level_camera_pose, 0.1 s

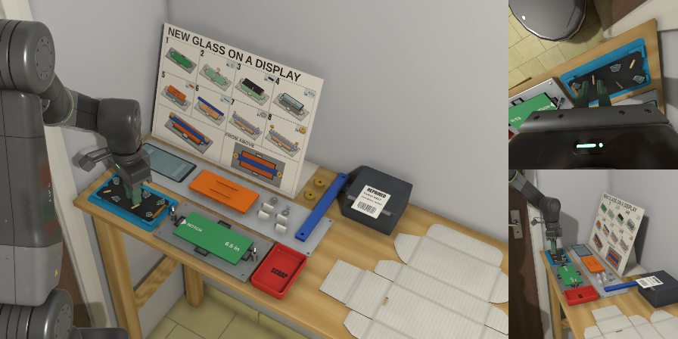R -248 1005 951, 0 100 0, -63 0 78, 14. Camera 1051, 2 69 72, 100 -2 0
R438751488500600500437500578014

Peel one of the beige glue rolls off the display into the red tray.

hold
